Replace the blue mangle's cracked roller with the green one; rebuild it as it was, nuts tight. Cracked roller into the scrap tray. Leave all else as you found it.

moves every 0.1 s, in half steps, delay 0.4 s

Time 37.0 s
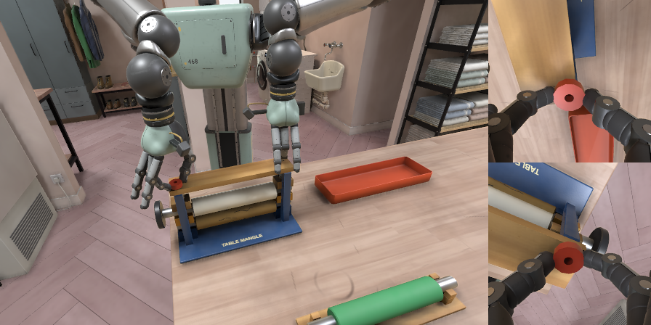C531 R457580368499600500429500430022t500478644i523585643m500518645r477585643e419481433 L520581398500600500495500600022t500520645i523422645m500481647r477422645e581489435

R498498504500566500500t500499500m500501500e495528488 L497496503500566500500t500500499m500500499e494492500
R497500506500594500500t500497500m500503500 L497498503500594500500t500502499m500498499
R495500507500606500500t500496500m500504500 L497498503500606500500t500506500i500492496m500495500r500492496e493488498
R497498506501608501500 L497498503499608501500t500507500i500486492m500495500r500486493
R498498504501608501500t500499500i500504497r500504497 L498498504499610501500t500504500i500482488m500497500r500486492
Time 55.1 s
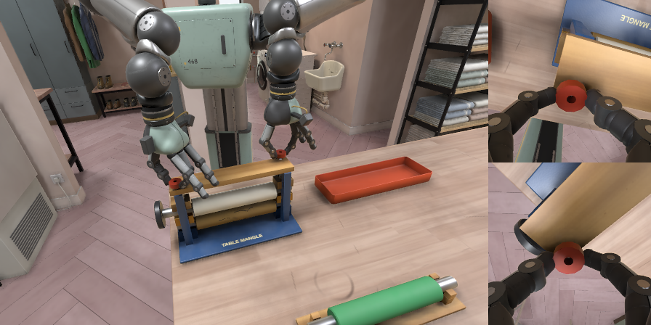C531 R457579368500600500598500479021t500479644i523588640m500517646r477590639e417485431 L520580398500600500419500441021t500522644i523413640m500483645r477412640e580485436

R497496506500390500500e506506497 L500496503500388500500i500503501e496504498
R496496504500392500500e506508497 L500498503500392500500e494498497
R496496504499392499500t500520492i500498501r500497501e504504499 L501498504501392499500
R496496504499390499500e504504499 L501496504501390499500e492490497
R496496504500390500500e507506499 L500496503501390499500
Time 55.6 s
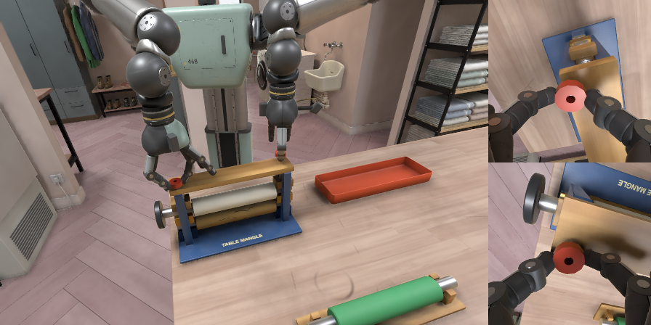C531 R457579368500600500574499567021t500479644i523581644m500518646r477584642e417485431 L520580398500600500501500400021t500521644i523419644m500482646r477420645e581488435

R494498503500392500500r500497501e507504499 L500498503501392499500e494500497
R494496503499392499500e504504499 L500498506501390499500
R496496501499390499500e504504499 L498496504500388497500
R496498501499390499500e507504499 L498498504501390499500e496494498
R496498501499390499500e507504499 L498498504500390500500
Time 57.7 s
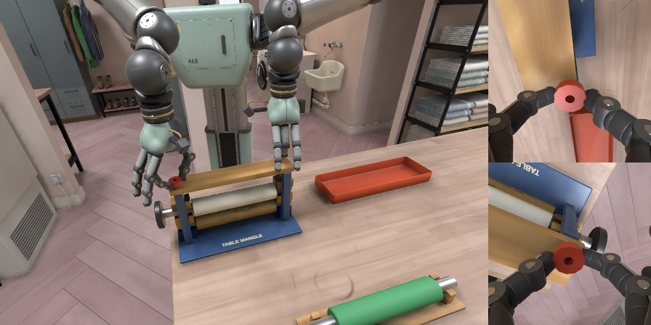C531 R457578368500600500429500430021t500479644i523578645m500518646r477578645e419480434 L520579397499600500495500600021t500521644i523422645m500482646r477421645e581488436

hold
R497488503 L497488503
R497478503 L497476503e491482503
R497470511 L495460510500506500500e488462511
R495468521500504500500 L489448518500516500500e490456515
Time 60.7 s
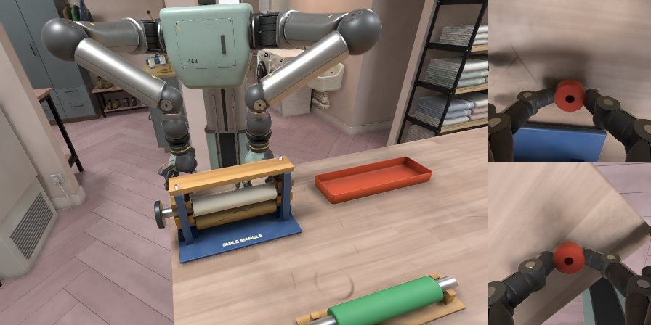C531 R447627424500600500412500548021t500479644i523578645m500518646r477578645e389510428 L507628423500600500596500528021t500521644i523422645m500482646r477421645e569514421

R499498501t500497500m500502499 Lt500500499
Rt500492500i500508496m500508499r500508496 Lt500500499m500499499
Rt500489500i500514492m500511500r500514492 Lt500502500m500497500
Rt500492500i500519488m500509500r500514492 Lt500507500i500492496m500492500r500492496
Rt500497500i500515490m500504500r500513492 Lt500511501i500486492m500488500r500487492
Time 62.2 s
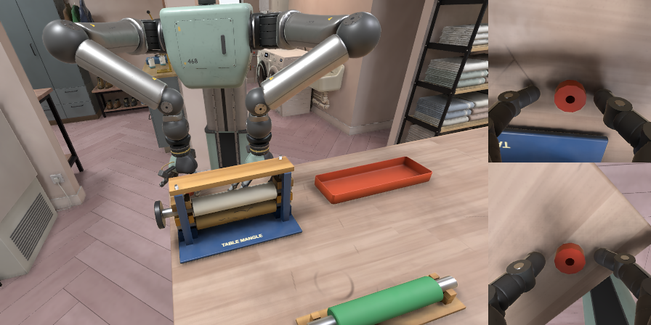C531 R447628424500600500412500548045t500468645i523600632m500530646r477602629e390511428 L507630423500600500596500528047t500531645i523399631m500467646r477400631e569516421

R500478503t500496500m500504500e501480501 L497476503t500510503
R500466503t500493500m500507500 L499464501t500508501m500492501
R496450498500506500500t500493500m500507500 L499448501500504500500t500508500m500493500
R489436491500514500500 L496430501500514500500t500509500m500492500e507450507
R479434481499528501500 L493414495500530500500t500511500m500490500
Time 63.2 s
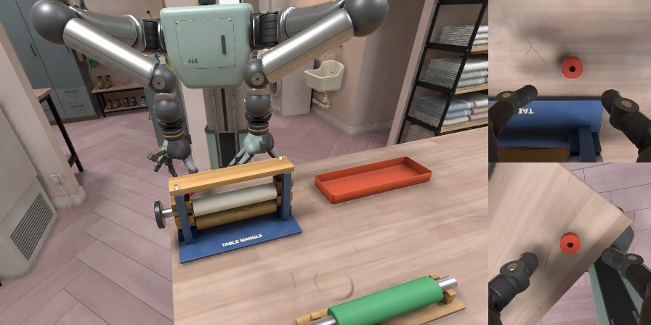C531 R444612420500600500421500561059t500461645i523603629m500538646r477602629e385500431 L507610422500600500599500512062t500541645i523397629m500460647r477398629e571504423

R455456449501574501500e478486515 L471418442501570499500
R454458447500574500500e480488513 L466426431500572500500
R454460447499574501500e487492509 L463440422500572500500
R454460447499574501500 L462454415499572499500
R455462449500572500500 L463468419497562500500
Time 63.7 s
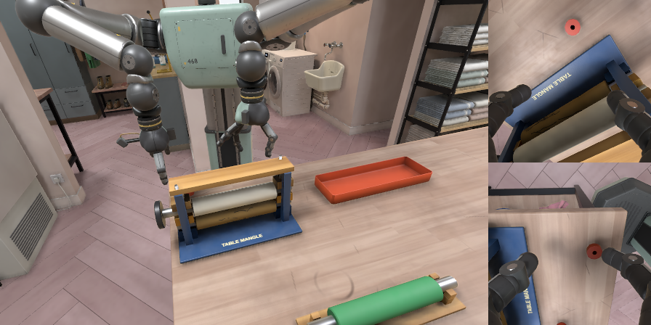C531 R434598408500600501475499597059t500461645i523603629m500538646r477602629e375495436 L502584412500600500585500448071t500545645i523397629m500456647r477398629e571487428

R455462449501572501500e506482503 L467476429499546501500
R457460447500574503500e513474502 L475490444499530501500
R459460448499572501500e516478499 L486504467497516500500
R459462450499570501500e520480498 L494514484
R459462450499568501500e521488494 L497518494
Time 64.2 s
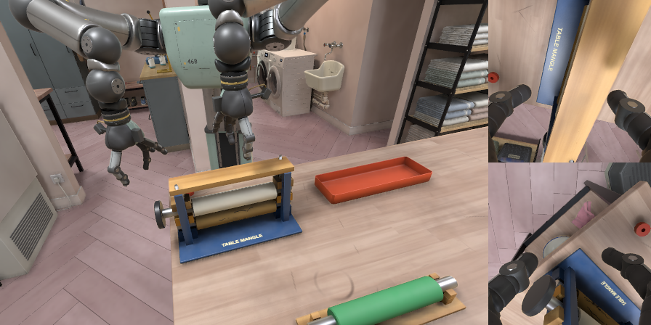C531 R420586391500600501550499586059t500461645i523603629m500538646r477602629e371491440 L491571389500600501535501406071t500545645i523397629m500456647r477398629e554477425

R459464453500558500500e523496490 L501516501500500500500
R462466456500540500500e529490490
R470474465499524501500e532486490 L500500503
R481480477
R490488490499502501500
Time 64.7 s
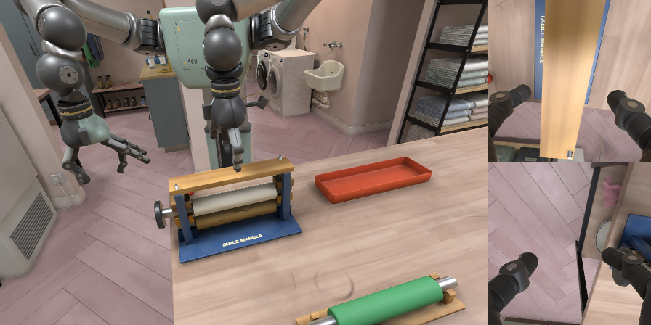C531 R409576376501600501592499539059t500461645i523603629m500538646r477602629e374486440 L489574383500600500528500404071t500545645i523397629m500456647r477398629e549479423

hold
hold
R500498503500500500500
hold
hold
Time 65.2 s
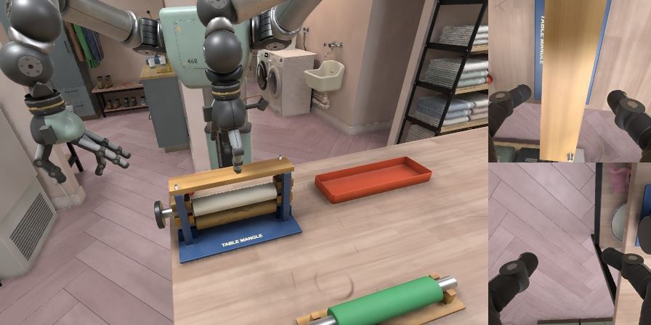C531 R404572370500600500596500528059t500461645i523603629m500538646r477602629e378483439 L488575383500600500528500404071t500545645i523397629m500456647r477398629e549479423

hold
hold
R501500504 L503498503
hold
hold
L501500501
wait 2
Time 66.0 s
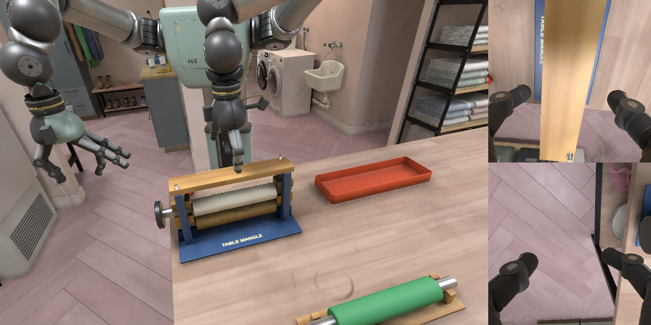C531 R404572370500600500596500528059t500461645i523603629m500538646r477602629e378484439 L489575383500600500528500404071t500545645i523397629m500456647r477398629e549479423

L500504506
L500514506500502500500
L500526508500504500500
L500532511500506500500
L500532508
L501526504
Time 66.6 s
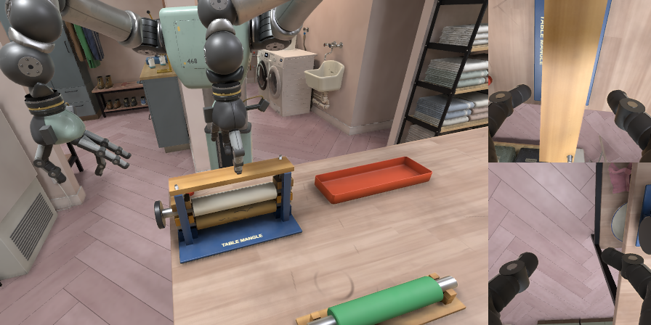C531 R404572370500600500596500528059t500461645i523603629m500538646r477602629e378484439 L489576384500600500528500404071t500545645i523397629m500456647r477398629e549480422

L501518504e493506495
L500512503t500498500m500502500
L499506501t500495500m500505500
L500504503t500492500m500509500
L501502501t500489500m500511500
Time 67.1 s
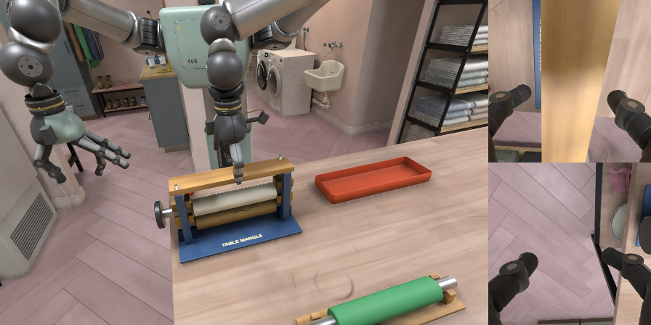C531 R404572370500600500596500528059t500461645i523603629m500538646r477602629e378484439 L489584385500600501525500403071t500545645i523397629m500456647r477398629e549483421

Lt500499500m500502500
Lt500490498i500503502m500514497r500502502
L501498504t500478494i500506505m500533489r500504503
Lt500466488i500506505m500548478r500506505
Lt500465488i500506505m500548477r500506505
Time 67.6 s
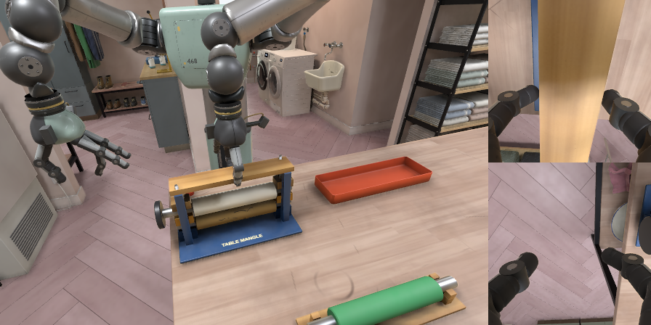C531 R404572370500600500596500528059t500461645i523603629m500538646r477602629e378483439 L488586384500600500525500403056t500538645i523397629m500465647r477398629e549484420

L500494503t500463487i500506505m500549476r500506505
L500486503t500464487i500507505r500507505
L500474503i500507504m500550476r500507504
L500458503i500507504r500507504
L500446503i500507504r500507504
L508448503i500507504r500506503
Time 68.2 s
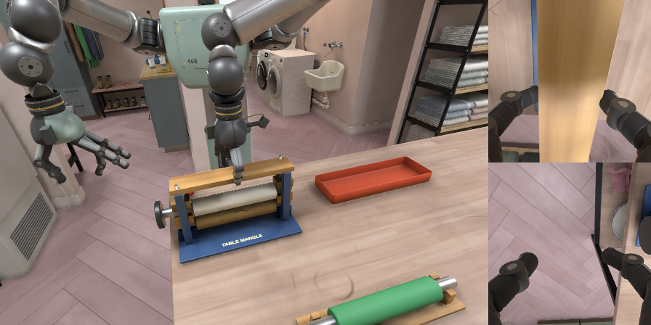C531 R404572370500600500596500528059t500461645i523603629m500538646r477602629e378484439 L489586385500600500525500403050t500535644i523405635m500467646r477405635e549484420

L521458502i500507504r500506503
L545472499i500506503r500505503
L567484495500498500500
R503498503 L588494495499496501500i500503501r500504502e557500523
L602504495500496500500e564504528
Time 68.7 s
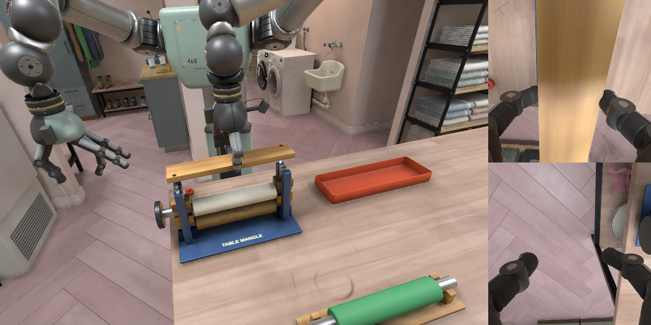C531 R404572370500600500596500528059t500461645i523603629m500538646r477602629e378483439 L490574385500600500525500403050t500535644i523417643m500467646r477416641e552478424

L606510494500494500500e563512526
L608512493500492500500e560518526
L605512493500494500500e556518528
L604512494500494500500e551520526
L604510494499492499500e546518526
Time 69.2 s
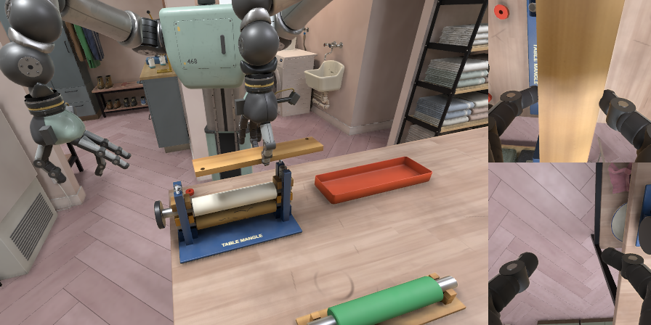C531 R404572370500600500596500528059t500461645i523603629m500538646r477602629e378484439 L512572382500600500528500404050t500535644i523423645m500467646r477422644e568478431

L604510494499492499500e539516524
L604510494500494500500e535516523
L602510495500494500500e529518519
L604510494499492499500e525516518
L604510494499492499500e522522512
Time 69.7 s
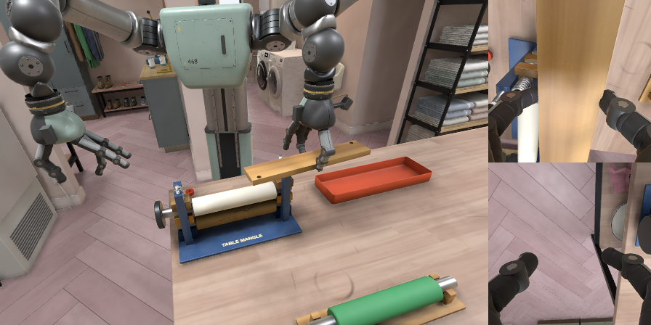C531 R404572370500600500596500528059t500461645i523603629m500538646r477602629e378484439 L541576379500600500534500406050t500535644i523423645m500467646r477422644e584483440

L602510492500494497500e521530508
L602514492500494497500
L602520492499492499500
L596528495499492499500e507534493
L589544496499494499500e505542487
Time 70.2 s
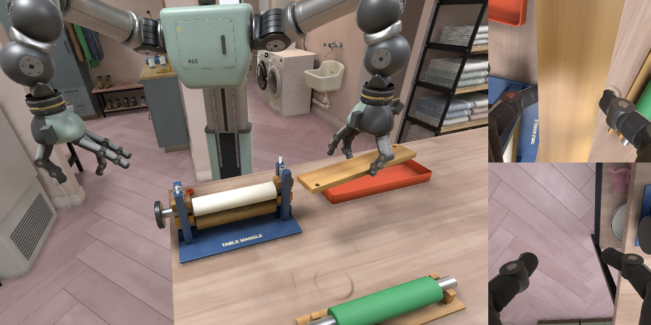C531 R404572370500600500596500528059t500461645i523603629m500538646r477602629e378484439 L570580377499600500540500409050t500535644i523423645m500467646r477422644e593490446

L581560496499494499500e499548482
L568574497499492499500e497556479
L552582498499494499500e491558476
L538588497499494499500e490562474
L527590500499494499500e484568474
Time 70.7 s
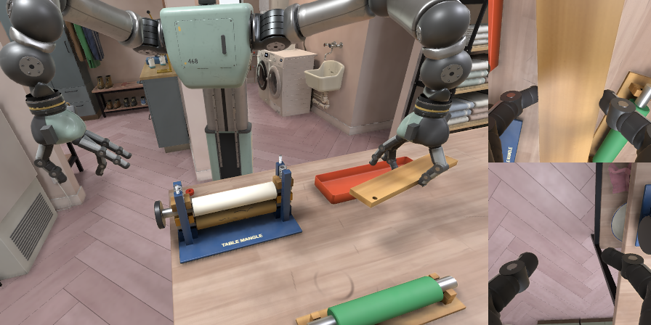C531 R404572370500600500596500528059t500461645i523603629m500538646r477602629e378484439 L597590374500600500546501411050t500535644i523423645m500467646r477422644e596500446

L517582503499496499500e484558477
L508568503e482550481
L501548501e484536482
L498536504e486526483
L497526503499498499500e486518485
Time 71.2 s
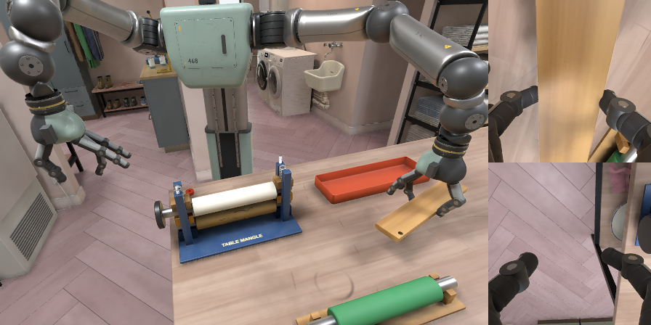C531 R404572370500600500596500528059t500461645i523603629m500538646r477602629e378483439 L609615373499600501551501414050t500535644i523423645m500467646r477422644e593516441

L497520503
L499512501
L498510504t500473492m500540485
L497506503t500490498m500515497
L497502503t500501500m500500501
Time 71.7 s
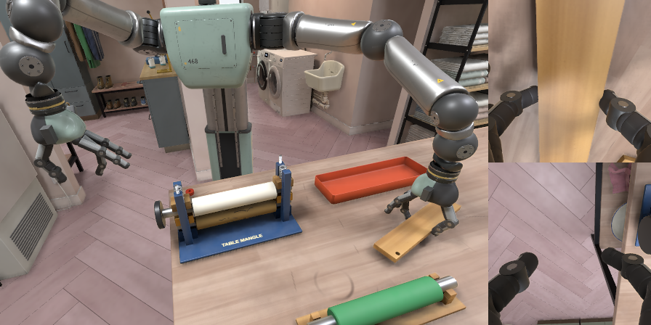C531 R404572370500600500596500528059t500461645i523603629m500538646r477602629e378483439 L610628373500600500552500415050t500535644i523423645m500467646r477422644e591523438

Lm500499500
hold
Lt500499500m500499500
Lt500501500i500498499m500496501r500498499
L497500506t500506500i500491495m500491501r500491496
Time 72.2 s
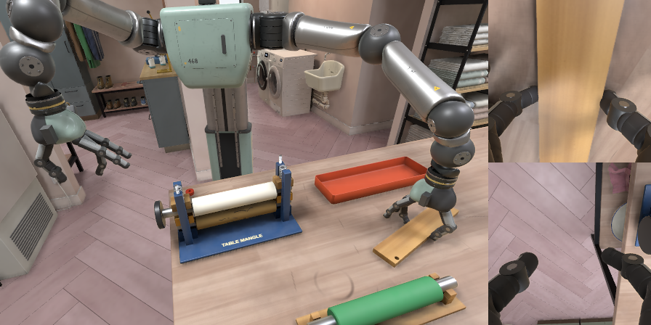C531 R404572370500600500596500528059t500461645i523603629m500538646r477602629e378484439 L610631372500600500552500415052t500536644i523423645m500467646r477422644e590524437

Lt500509500i500486492m500487501r500487493
Lt500508500i500486492m500486501r500486492
Lt500504500i500485490m500487500r500487491
Lt500501500i500488492m500489500r500489492
R504498504 L498498504r500492494
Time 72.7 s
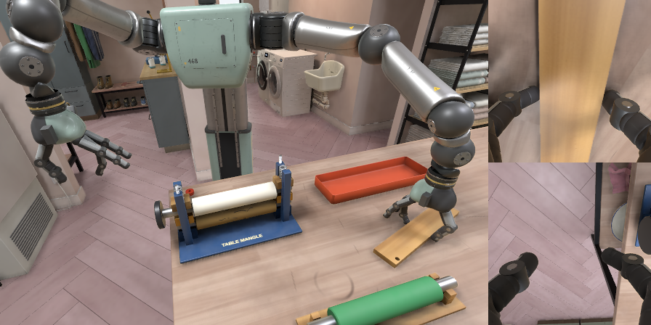C531 R404572370500600500596500528059t500461645i523603629m500538646r477602629e378484439 L610631372500600500552500415059t500541645i523418643m500464646r477417642e590524437

R514498506 L497492506t500499500i500495496m500495500r500495496
R531500507 L497480506t500496500m500504500
R548502510 L498466504t500495500i500499499m500510500
R566502512 L491450505500498500500t500495500m500511500
R582500514 L478436509500492500500m500505500r500498498
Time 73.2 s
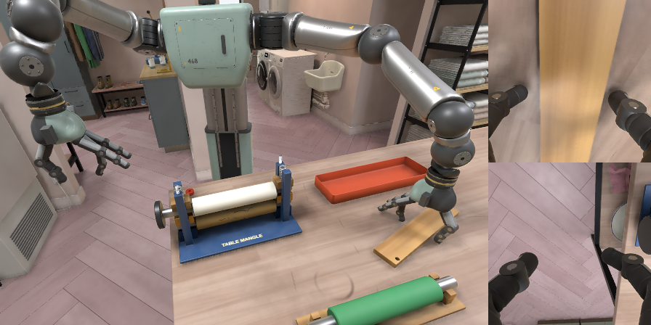C531 R405572370500600500596500528059t500461645i523603629m500538646r477602629e379484439 L610631372500600500552500415078t500546645i523399630m500450646r477399630e590524438

R593502515 L458426514500478500500t500499500m500502500
R597502516e563498483 L438426519501464501500t500489499i500502502m500515498r500499499
R597502516e571488488 L421430521501456501500t500499500i500500499m500502500r500497497
R594500516e571494488 L414436522500452500500r500496496
R587504515e564506487 L410440524500448500500i500499499r500496496e505470509
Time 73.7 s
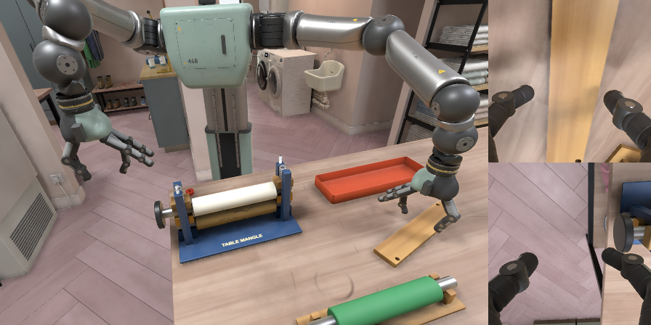C531 R422572372500600500596500528059t500461645i523603629m500538646r477602629e387484435 L607618373500600500556500417064t500541645i523397629m500460646r477400632e596516443

R575506513 L406446525501448501500e496462498
R553512510 L403450525501450501500i500497498e492466494
R531520507 L406452525501450501500i500497497e488468490
R515522505 L403450525501448501500i500499498e482466484
R503518503 L406450525501448501500i500499499e478458482
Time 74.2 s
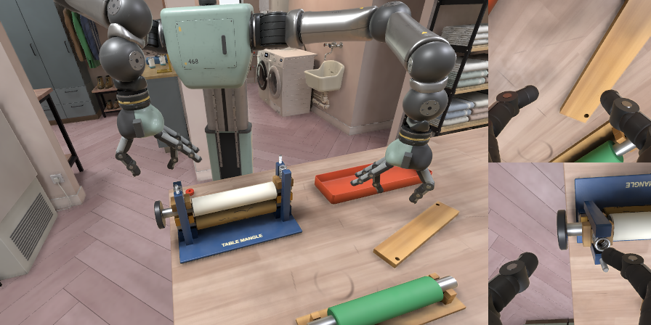C531 R448573376500600500596500528059t500461645i523603629m500538646r477602629e404483432 L586600379501600499586499449059t500539645i523400632m500462646r477401632e600508449

R498512504 L407450526501450501500e474454481
L407450526501450501500e471458478
L407452526501454501500e467456476
L406452525501462501500e460452474
L407458523501476501500e454448474
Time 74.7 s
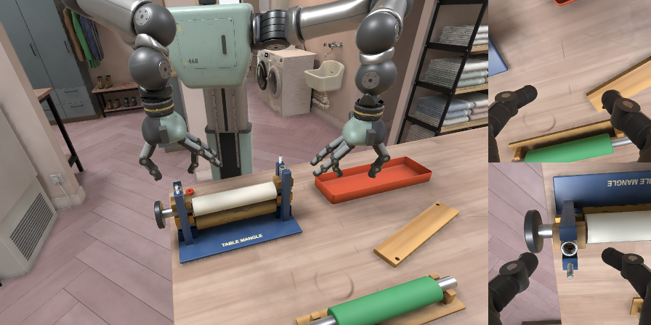C531 R455579376500600500596500528059t500461645i523603629m500538646r477602629e407487431 L561587385501600499600499495060t500540645i523397629m500462646r477401632e596498447

L407464523501490501500e451454474
L417478522500496500500e456470473
L431496520e464488473
L453514514
L470528509
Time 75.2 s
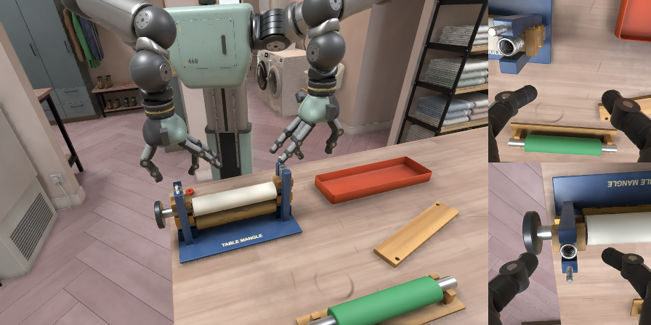C531 R455579376500600500596500528059t500461645i523603629m500538646r477602629e407486431 L536575391501600500596499527060t500540645i523397629m500462646r477401632e586484441

L486532505
L494526503
L497514503
L498504504
hold
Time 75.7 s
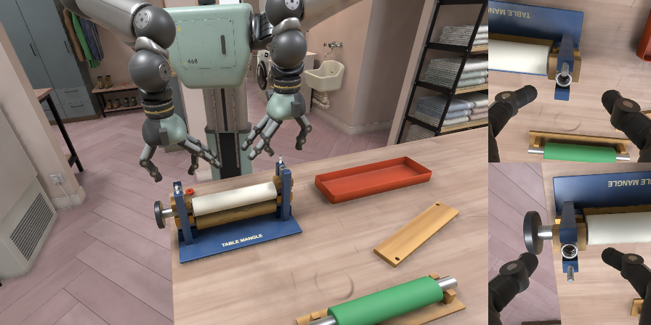C531 R455579376500600500596500528059t500461645i523603629m500538646r477602629e407486431 L522578395501600500596499528060t500540645i523397629m500462646r477401632e580485436

hold
hold
hold
R497498503
R494498503 L496498501
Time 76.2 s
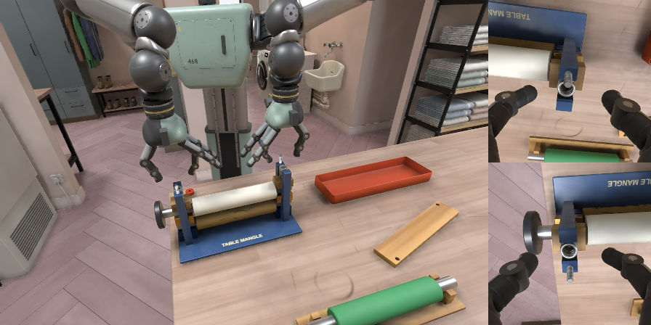C531 R455579377500600500596500528059t500461645i523603629m500538646r477602629e407486431 L521581395500600500596500528060t500540645i523397629m500462646r477401632e580486435

hold
hold
hold
R500506503 L498508504
R500516503 L498520504500502500500
R500532503500502500500 L496540504500504500500
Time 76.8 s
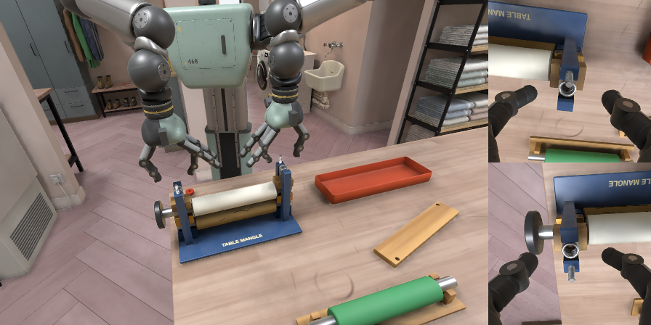C531 R455579376500600500596500528059t500461645i523603629m500538646r477602629e407486431 L521581395500600500596500528060t500540645i523397629m500462646r477401632e579486435

R500544500500504500500 L494552503500506500500
R500550500 L496550504e491520484
R499548501 L497538503e492514488
R498536504 L497524503e495510491
R498524507 L498514504t500498500m500502500r500497497
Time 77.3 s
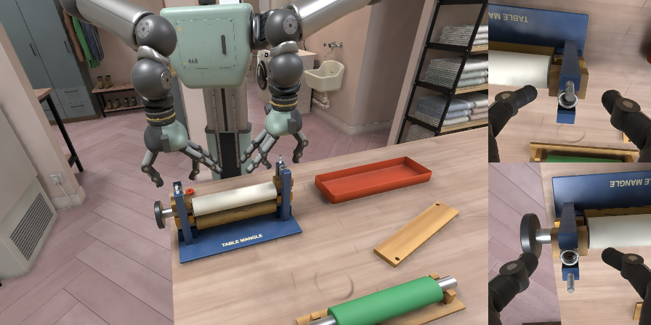C531 R455586376500600501596500527059t500461645i523603629m500538646r477602629e407491429 L521590395500600500597500525060t500540645i523397629m500462646r477401632e579490433

R498514504497500500500 L498506504t500495500m500505500
R498510504t500502500m500498500 L498504504t500491500m500509500
R497506503t500505500m500495500 L497502503t500489500m500511500
R497506503t500509500m500492500 Lt500495500m500504500
Rt500511500m500489500 Lt500493499i500502502m500511498r500497497
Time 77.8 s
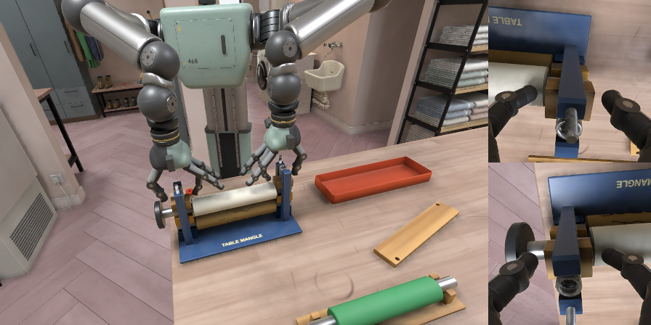C531 R455595376500600500596500527059t500461645i523603629m500538646r477602629e408496428 L520597395500600500597500525057t500538645i523397629m500464646r477401633e578492431

Rt500510500m500488500 Lt500484495i500506505m500527491r500499500
Rt500502500m500497500 Lt500473490m500540482r500502502
Rt500510497i500496504m500485496r500497503 L499498501t500472490i500506505m500540482r500505504
Rt500520494i500494505m500470490r500495504 Lt500471489i500506505m500541481r500506505
Rt500527490i500494505m500462484r500494505 Li500506505r500506505
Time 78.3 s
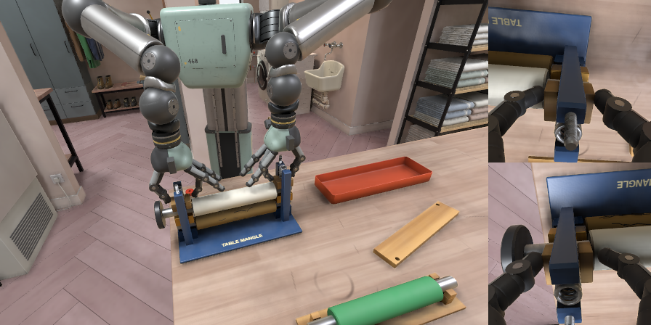C531 R455596376500600500596500527046t500468645i523603629m500532647r477602629e407497427 L520597395500600500597500525042t500531645i523399631m500472646r477402633e578493431

R500498503i500494505r500494505 Li500507505r500505503
R500492503t500530489i500494505m500461483r500494505 L497490503
R500482503i500494505r500493505 L497482503
R500466503i500494504r500493504 L498468504i500502501r500498499
R498454504r500493504 L498456504i500503501
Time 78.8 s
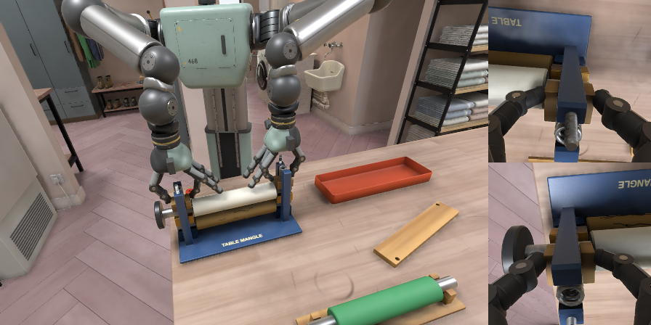C531 R455596376500600500596500527040t500470644i523597634m500528645r477597633e407497427 L520597395500600500597500525040t500530644i523407637m500472646r477408638e578493431

R498446504i500497502r500493504 L498448504
R500444503i500496502r500493504 L499448501t500472490i500504502
R500446503m500460482r500493504 L499448501i500506503
R500448503 L499450501
R499446501i500496502r500496502 L497450503e495474510
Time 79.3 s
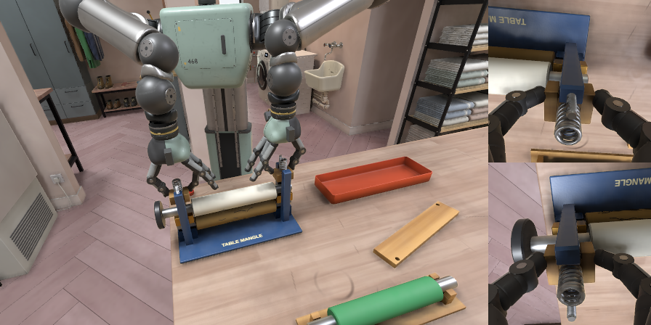C531 R455587376500600500596500527040t500471644i523589640m500528645r477586641e407492429 L520588395500600500597500525040t500530644i523414641m500472646r477412641e579489433

R497448503i500495502e510472510 L498450504i500504502e497472511
R498460510e508476509 L501456510500502500500
R501474518i500496502r500499500 L508464517500504500500
R505494531 L520482530500512500500
R511514544 L530502541500520500500
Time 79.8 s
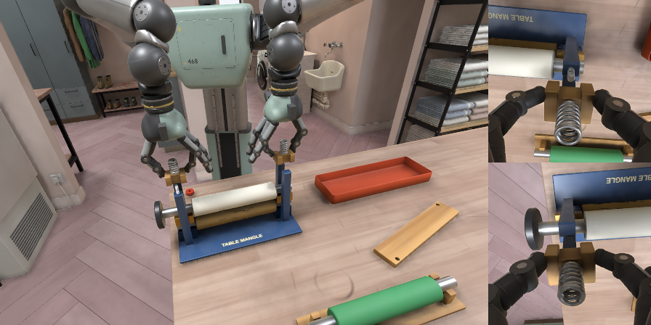C531 R456575376500600500596500527040t500471644i523584642m500529645r477579645e407486431 L521576395500600500597500525040t500530644i523420644m500472646r477411640e579484436

R518540560 L543528555500532500500
R519556570 L549550561500542500500
R518566576 L546570558500548500500e543542528
R518570576 L538582550500550500500e532542520
R519576573501498499500 L527592541500552500500
